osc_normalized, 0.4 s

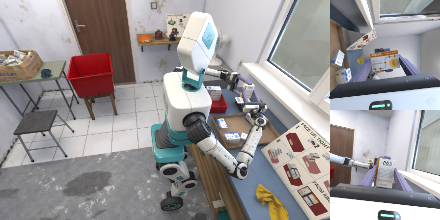R 499 97 307, 15 97 21, 99 -15 -1, 59. L 499 101 299, 17 -98 12, 4 13 99, 93. Base. Camera -185 -707 955, 12 72 -68, 99 -15 1

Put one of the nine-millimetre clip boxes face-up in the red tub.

[0.003, -0.001, 0.004, 0.003, -0.002, 0.006, -0.22, 0.000, 0.000, 0.000, 0.000, 0.000, 0.000, -0.30, 0.000, 0.000, 0.000]
